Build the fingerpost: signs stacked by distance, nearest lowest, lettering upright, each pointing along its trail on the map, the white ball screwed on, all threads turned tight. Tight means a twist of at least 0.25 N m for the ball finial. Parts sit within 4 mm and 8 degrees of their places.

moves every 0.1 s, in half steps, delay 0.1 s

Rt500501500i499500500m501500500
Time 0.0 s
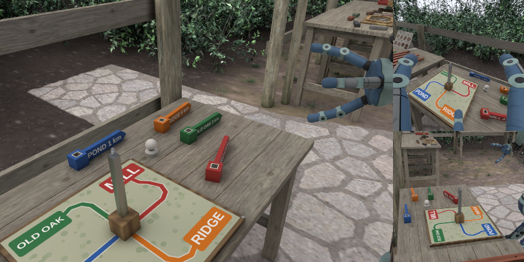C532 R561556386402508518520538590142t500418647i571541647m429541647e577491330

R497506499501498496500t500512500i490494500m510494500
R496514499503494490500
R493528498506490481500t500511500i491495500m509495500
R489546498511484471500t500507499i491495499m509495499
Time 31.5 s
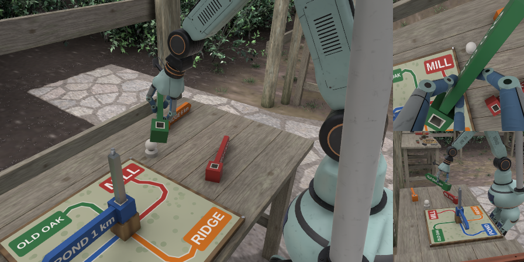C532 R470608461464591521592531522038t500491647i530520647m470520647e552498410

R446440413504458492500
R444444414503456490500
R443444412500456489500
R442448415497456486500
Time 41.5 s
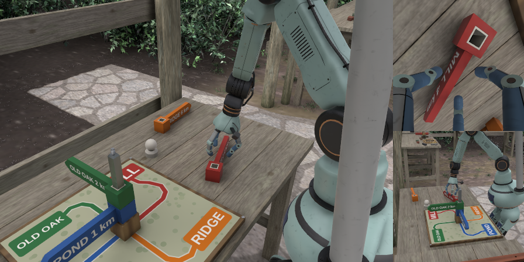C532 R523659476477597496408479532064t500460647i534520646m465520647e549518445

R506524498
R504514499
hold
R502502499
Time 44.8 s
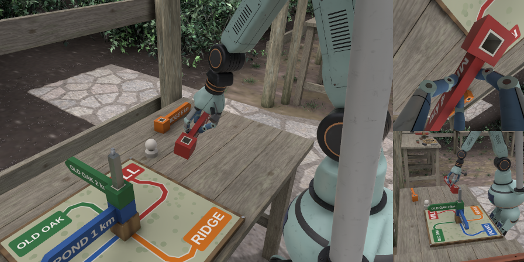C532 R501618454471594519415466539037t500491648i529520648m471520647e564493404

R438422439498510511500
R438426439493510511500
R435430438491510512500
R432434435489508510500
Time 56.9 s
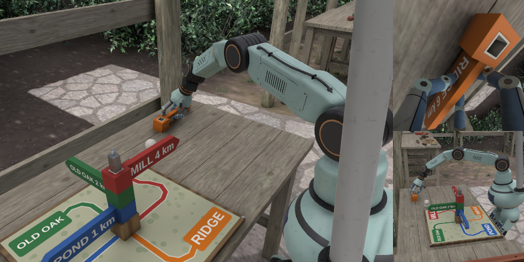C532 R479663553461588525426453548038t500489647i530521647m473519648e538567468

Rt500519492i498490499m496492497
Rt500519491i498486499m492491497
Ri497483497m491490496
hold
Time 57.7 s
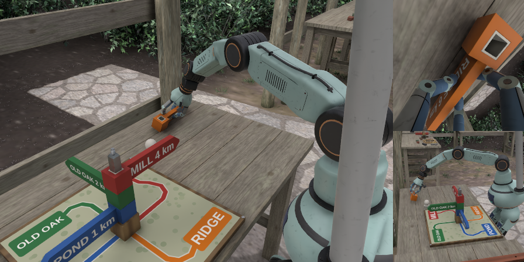C532 R479660553461588525426453548040t500492647i530521647m468522647e538565468

R497448474501506497500i500487497m505490502
R498436458501510497500i498484496m506483499
R499428439499514498500i496482496m508480496
R503426425499518496500
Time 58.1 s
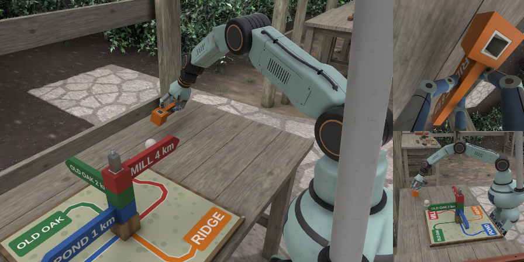C532 R478647544464589529429454553039t500491648i531518646m470521649e537547460

R506430415497522499500
R506432411496526501500
R507434408495526504500
R508434404496526506500
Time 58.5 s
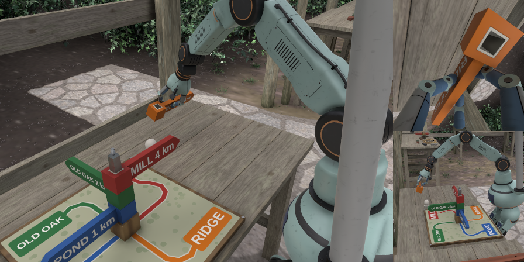C532 R480632525468589533440454566038t500489648i531516646m470519649e539525445

R507438402493526509500
R508442404491526512500
R507444402490526512500
R505446402485526512500
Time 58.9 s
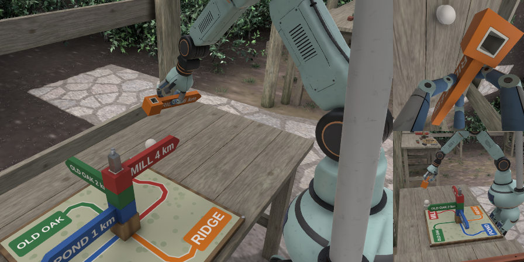C532 R481619503468588535458453578038t500489648i531516646m470519649e545509429

R504446399483526512500
R503450397481526513500
R501452396481526513500
R497454397479526512500
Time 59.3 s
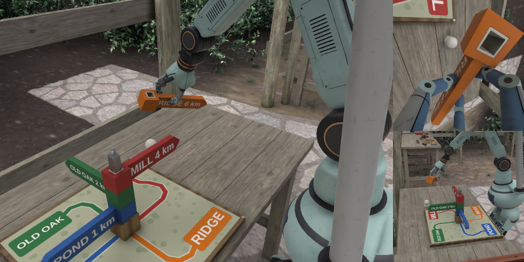C532 R482608480466589531480461590038t500489648i531516646m470519649e554499414

R495456398479528512500
R494458396479528512500
R492460395476528511500
R490462395474528511500
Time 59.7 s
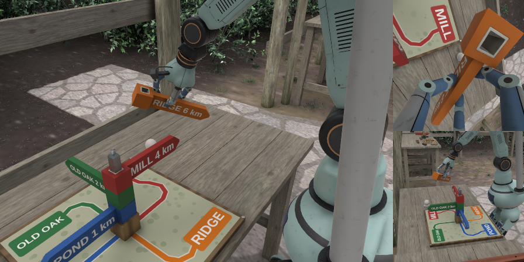C532 R481599457463590525503475597038t500489648i531516646m470519649e564493403

R487466394474530509500
R485468393475530507500
R480470390474530503500
R477472389474532499500
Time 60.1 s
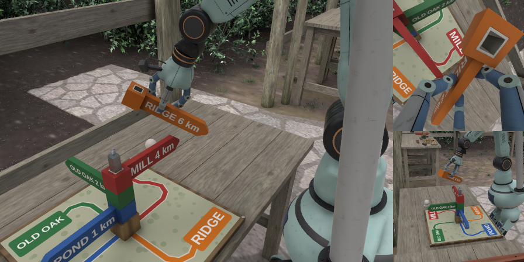C532 R478592434463591517527493596038t500489648i531516646m470519649e572491398

R473476391476534487500
R470478394479532478500
R464482394486532467500
R463484396491532458500
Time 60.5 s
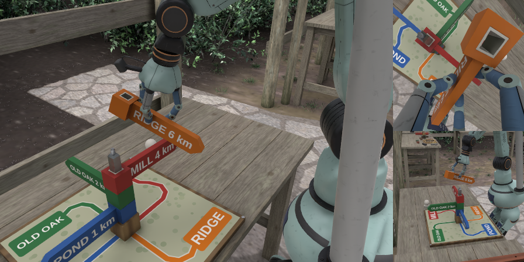C532 R472587410481598512550499587038t500489649i531516646m470519649e564493398

R466486412498526460500
R473490431502518465500
R482494449504512475500
R489496468503506484500
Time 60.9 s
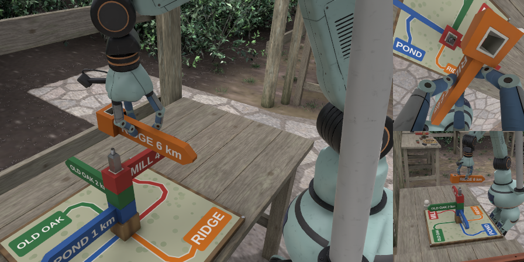C532 R467585394509599514561484578038t500489649i531516646m470519649e545499394

R495496485
R499498496
R500500500500500500500
R500500500
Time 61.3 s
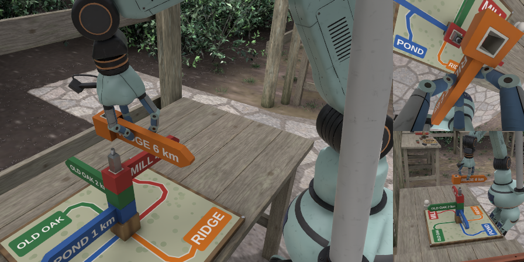C532 R467585392512598514561482577038t500489649i531516646m470519649e542500393

hold
R501500496498502501500
R502502487494504500500
R502504476490506501500
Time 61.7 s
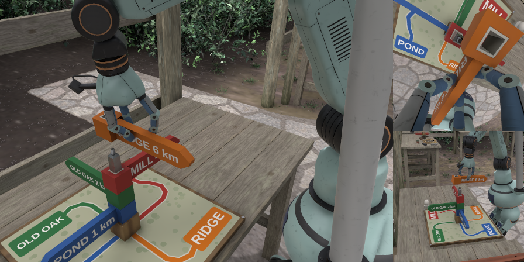C532 R467585391512599512562483576038t500489649i531516646m470519649e542500393

R504508469488508502500
R505512473488506502500
R503516478490504501500
R500520489
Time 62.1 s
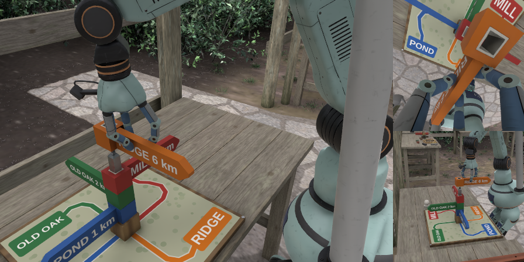C532 R467588385511599503566490575038t500489649i531516646m470519649e543500393

R501522496
R500524500
R500524500
R502524499
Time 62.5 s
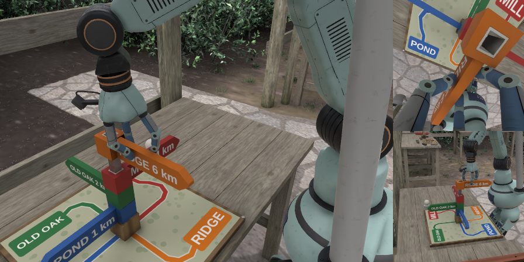C532 R467594384511599502566491575038t500489649i531516646m470519649e541501393

R500520500
R500516500
R500510500
R501504502
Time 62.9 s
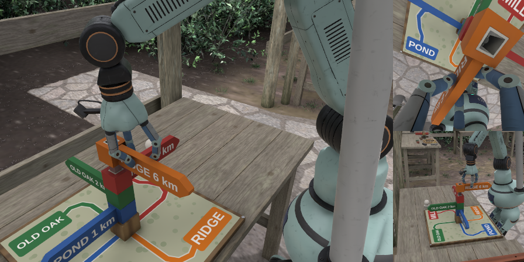C532 R467598384511599502566491575038t500489649i531516646m470519649e540501393

hold
R500498500
hold
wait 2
R500504500
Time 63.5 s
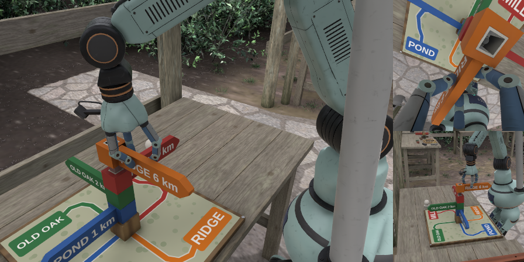C532 R467598384511599502566491575038t500489649i531515646m470519649e540501393

R500510500
R500518500
R500524500
R500526500
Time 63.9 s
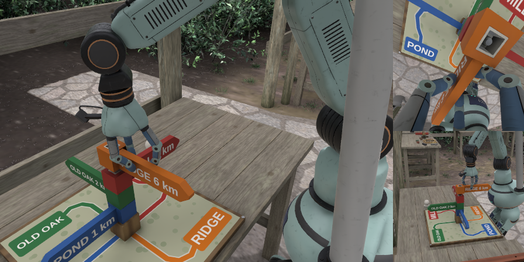C532 R467602384511599502566491575038t500489649i531515646m470519649e538502393

R503524501
R500516500
R500508500
R500504500
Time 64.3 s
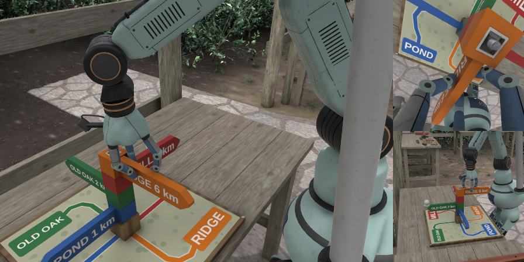C532 R467605384511599502566491575038t500489649i531515646m470519649e537503393

hold
hold
Rt500504496i508505500m494503499
Rt500491498i512507500m490505499
Ri512507500m488506499
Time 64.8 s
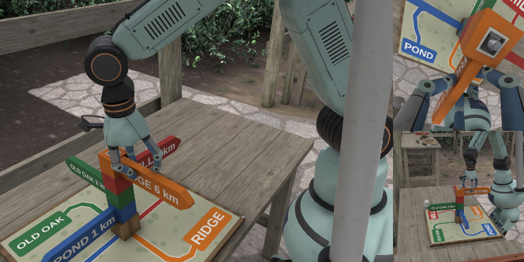C532 R467606384511599503566491575043t500488647i533518646m468522648e537503393

Rt500491498i514506500m485505500
Rt500487500i515506500m493502501
Rt500483501i516504499m503498501
Rt500480502i516503499m512494501
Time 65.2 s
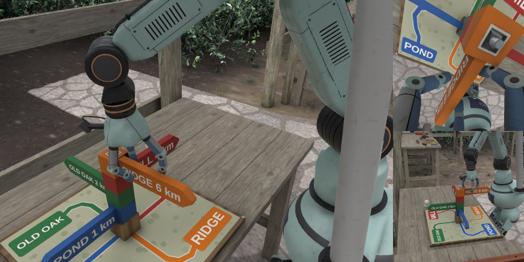C532 R468606384511599503566491574066t500472646i538521646m457527649e537503392

Rt500481501i516501499
Ri514498499
R493500505498500501500i512495500
Rt500498500i510493500
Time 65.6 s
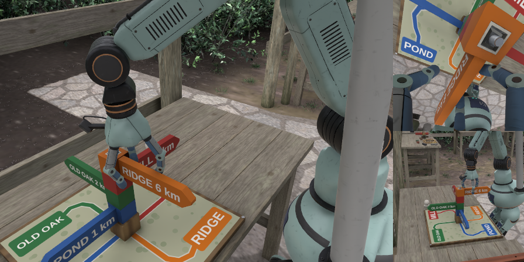C532 R468606384511599502567491574073t500454647i541521646m466523649e537503393

R492500503i508492500m502497500
Ri502497500m501498500
R495496504i501500500m499500500
R498490507t500499500i502502500m498502500
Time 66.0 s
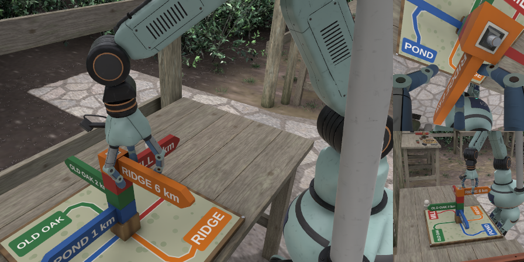C532 R468605384511599502567491574070t500453647i538519646m467522649e538503393

R500478506t500501500
R500468506501498502500t500502500i503502500
R498462518500492511500i499501500m493503499
R496458536499486522500t500502499i497500500m494501498
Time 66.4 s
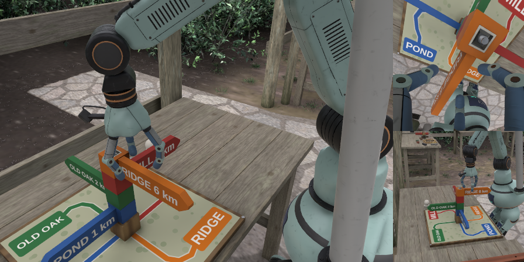C532 R468599387507600502565494576073t500455647i541521646m465524649e542500394

R494466561501476533500i497500500m496499497
R492474586507464542500i498500500
R490486603514454546500m501498499
R488500615522450543500
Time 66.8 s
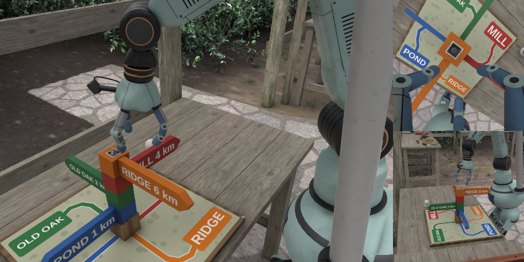C532 R465593404477597505543506590073t500456647i538521646m461523647e558494398

R488512621530448532500
R486520622536446519500
R488528619538448505500
R490538620538448495500
